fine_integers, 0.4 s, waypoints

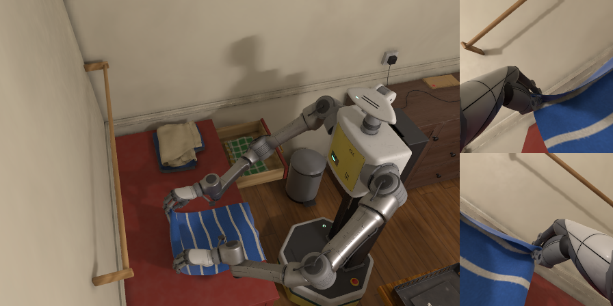R 869 -134 932, 71 7 -70, 70 7 71, 0, tips 19 53 131, 27 61 136, 6 56 134, -11 52 132. L 877 142 940, 70 -7 -71, -70 8 -71, 0, tips 19 -54 131, 27 -61 137, 5 -58 135, -11 -52 131. Base. Camera 876 829 2328, -20 -65 -74, -96 29 0
86903,-13424,93247,16763,18608,7756,0,1931,5334,13060,2702,6081,13649,626,5585,13433,-1127,5152,13174,87724,14155,94046,-16732,18685,-7695,0,1946,-5429,13068,2742,-6076,13652,501,-5826,13544,-1133,-5150,13115,0,0,0

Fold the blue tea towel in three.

85517,-13823,93210,17036,18751,7467,0,2178,7942,11517,1997,3524,12420,581,4674,13001,-1128,5147,13175,85889,13886,93938,-16877,18898,-7414,0,2254,-8062,11543,2005,-3570,12452,537,-4604,12889,-1134,-5145,13116,-1,6,0
